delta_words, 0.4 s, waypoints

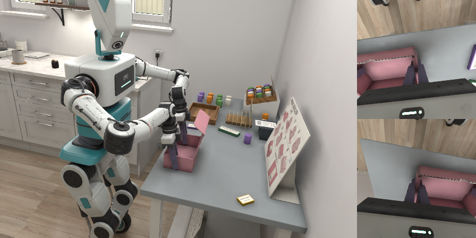R 37 671 961, 21 98 -5, 22 0 97, 9. L 83 664 1166, 21 98 -5, 23 0 97, 9. Base. Camera 1554, 3 42 91, 100 -7 0

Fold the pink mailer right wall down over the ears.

R left 1 down 3 tipaway 0 close 5 L near 1 tipaway 0 close 4 B500500500
